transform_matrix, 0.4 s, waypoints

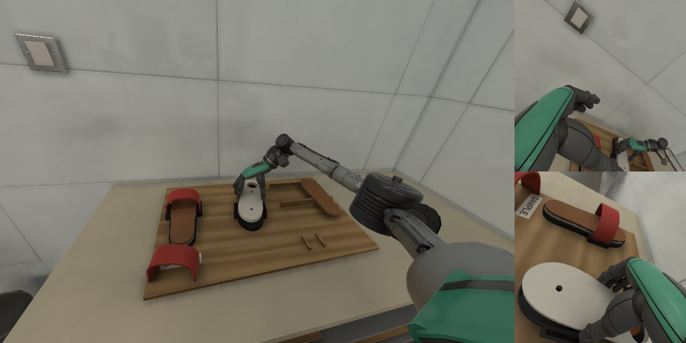R 620 -339 863, -12 8 -99, 54 84 0, 71, tips 14 0 126, 20 88 128, 4 85 126, -13 87 122, -27 88 109. L 566 156 1194, -2 -97 -23, -100 2 3, 96, tips 15 12 123, 21 -106 124, 4 -106 125, -13 -107 122, -28 -104 102. Head -31 21. Camera 159 -48 1276, 72 -49 -49, -51 -85 9
right matrix: -0.831 0.544 -0.119 0.620 0.538 0.839 0.079 -0.339 0.143 0.001 -0.990 0.863; gripper: 0.071; thumb: 0.014 0.000 0.126; index: 0.020 0.088 0.128; middle: 0.004 0.085 0.126; ring: -0.013 0.087 0.122; little: -0.027 0.088 0.109
left matrix: 0.030 -0.999 -0.025 0.566 -0.233 0.017 -0.972 0.156 0.972 0.035 -0.232 1.194; gripper: 0.096; thumb: 0.015 0.012 0.123; index: 0.021 -0.106 0.124; middle: 0.004 -0.106 0.125; ring: -0.013 -0.107 0.122; little: -0.028 -0.104 0.102
head: -0.547 0.368

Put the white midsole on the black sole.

right matrix: -0.885 0.446 -0.131 0.620 0.442 0.895 0.058 -0.336 0.143 -0.006 -0.990 0.857; gripper: 0.056; thumb: 0.013 0.022 0.127; index: 0.020 0.083 0.129; middle: 0.004 0.067 0.122
left matrix: 0.030 -0.999 -0.025 0.566 -0.233 0.017 -0.972 0.155 0.972 0.035 -0.232 1.194
